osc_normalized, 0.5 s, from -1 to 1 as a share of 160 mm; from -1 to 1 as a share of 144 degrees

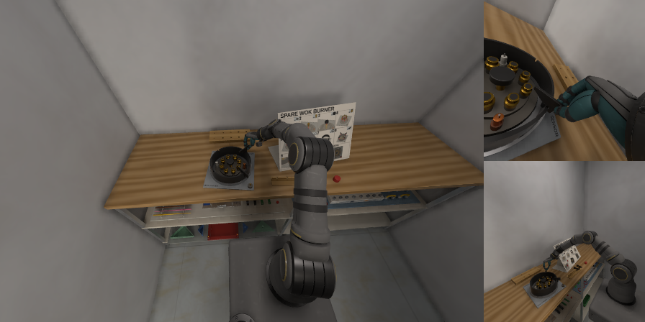R 622 78 91, -3 21 -98, 79 60 10, 0, tips 14 32 104, 20 45 105, 7 44 105. Base. Camera 17 153 693, 64 -5 -76, -7 -100 0

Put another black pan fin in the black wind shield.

[-0.006, 0.001, 0.002, 0.000, 0.000, 0.000, 1.00, 0.000, 0.000, 0.000, 0.000, 0.000, 0.000, 0.000, 0.000, 0.000, 0.000, 0.000, 0.000]
